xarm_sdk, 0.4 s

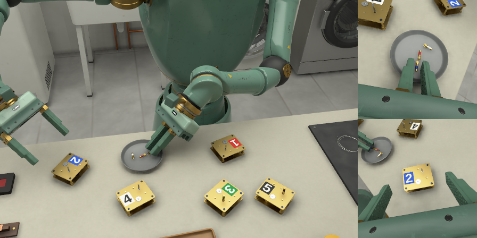R 447 -498 879, 51 57 -65, 75 -66 0, 94. L 467 -257 819, 23 -72 -66, -95 -30 -1, 13. Camera 1077 -355 1478, -71 19 -67, 26 97 0
right.set_servo_cartesian([446.7, -497.6, 878.5, 179.8, -49.7, 48.6])
right.set_gripper_position(728)
left.set_servo_cartesian([466.8, -256.5, 819.5, -179.5, -48.9, -72.8])
left.set_gripper_position(100)

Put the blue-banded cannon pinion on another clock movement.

right.set_servo_cartesian([446.8, -497.5, 878.5, 179.8, -49.7, 48.6])
left.set_servo_cartesian([467.0, -257.2, 839.2, -179.3, -48.9, -73.0])
left.set_gripper_position(232)
